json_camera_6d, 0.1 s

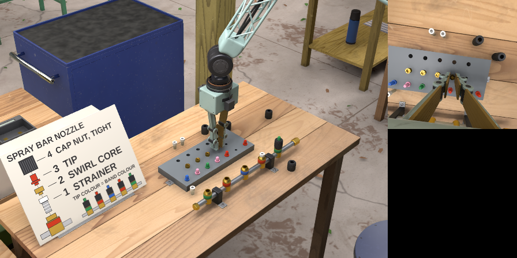R 87 50 2021, 0 82 57, 72 -39 57, 17. Base. Camera 1248, 0 -82 -57
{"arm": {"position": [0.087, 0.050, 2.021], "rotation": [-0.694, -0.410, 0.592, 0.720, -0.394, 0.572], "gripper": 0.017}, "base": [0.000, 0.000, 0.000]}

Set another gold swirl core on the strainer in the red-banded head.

{"arm": {"position": [0.096, 0.031, 2.000], "rotation": [-0.694, -0.410, 0.592, 0.720, -0.394, 0.571], "gripper": 0.012}, "base": [0.000, 0.000, 0.000]}
